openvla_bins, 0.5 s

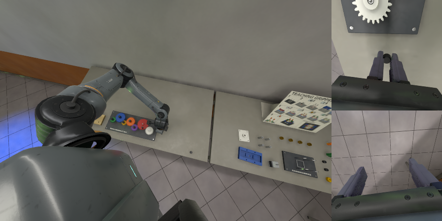R 145 762 599, 0 36 93, -59 -76 29, 94. L -29 149 866, 0 36 93, 39 -86 33, 18. Base. Head 54 69. Camera 929, 0 -36 -93

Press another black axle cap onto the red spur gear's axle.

128 128 128 128 128 128 255 41 98 124 128 128 128 0 128 128 128 128 128
